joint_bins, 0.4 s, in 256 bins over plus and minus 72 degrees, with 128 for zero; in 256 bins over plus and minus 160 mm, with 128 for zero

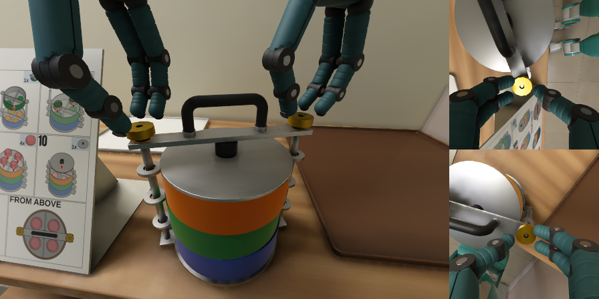R joints 89 51 -62 111 95 -95 140, 400 -91 207, -1 4 -100, 49 -87 -4, 24, tips 0 -21 145, 12 20 146, -12 21 146. L joints 112 57 -91 119 -75 72 -111, 369 85 207, 1 -5 -100, -98 22 -2, 24, tips 0 21 146, 12 -20 146, -12 -21 146. Torso joints 481. Base. Head -1 30. Camera 198 -1 261, 87 -1 -50, -1 -100 0

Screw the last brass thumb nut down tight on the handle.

126 128 130 128 128 127 89 50 128 127 128 128 128 128 128 128 128 134 127 121 128 131 123 210 50 128 129 128 128 128 128 128 128 128 128 128 128 128 128 128
